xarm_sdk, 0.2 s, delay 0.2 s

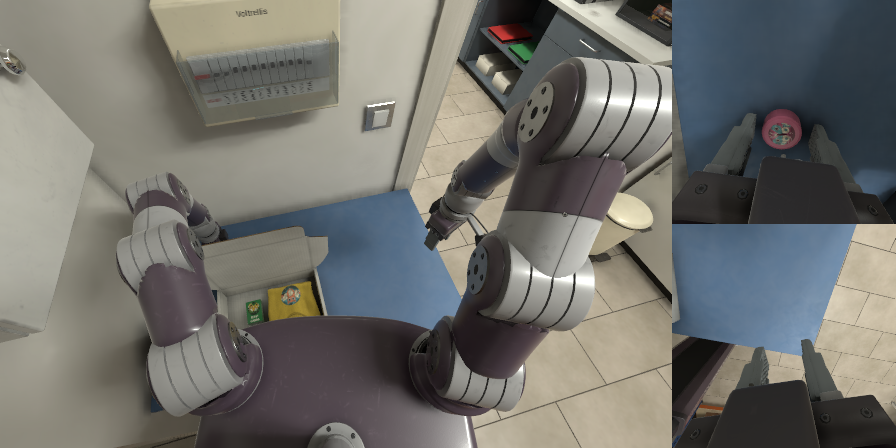R 360 -252 288, 0 0 -100, 60 -80 0, 40. L 455 394 20, 0 0 -100, -97 -26 0, 64. Base. Head 0 58. Camera 12 1 915, 53 0 -85, 0 -100 0
right.set_servo_cartesian([359.7, -252.1, 287.9, 179.9, 0.0, 37.1])
right.set_gripper_position(366)
left.set_servo_cartesian([454.9, 393.6, 19.5, 179.8, 0.0, -75.2])
left.set_gripper_position(577)
base.move(0.0, 0.0, 0.0)
head.move(0.0, 58.0)

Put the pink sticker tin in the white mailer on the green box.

right.set_servo_cartesian([359.9, -252.0, 287.9, 180.0, 0.0, 37.1])
left.set_servo_cartesian([454.7, 394.5, 19.3, 180.1, -0.1, -74.7])
left.set_gripper_position(468)
base.move(0.1, 0.0, 0.0)
